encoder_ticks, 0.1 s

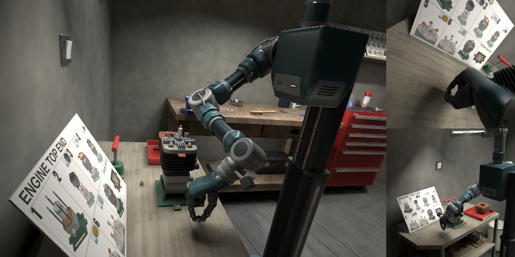R joints 52 -2 -103 91 -163 97 -65, 391 167 849, -1 1 -100, 97 -25 -1, 0, tips 15 36 124, 17 59 126, 6 44 64, -10 42 57, -22 42 51. Torso joints 818. Base. Camera 574 645 1265, -26 -92 -30, -97 23 12
2634,2029,881,3080,199,3149,1304,0,15,36,124,17,59,126,6,44,64,-10,42,57,-22,42,51,818,0,0,2048

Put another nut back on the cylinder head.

2682,2030,908,3134,278,3263,1400,0,17,52,119,19,43,121,6,45,63,-10,42,56,-22,42,51,817,0,0,2048
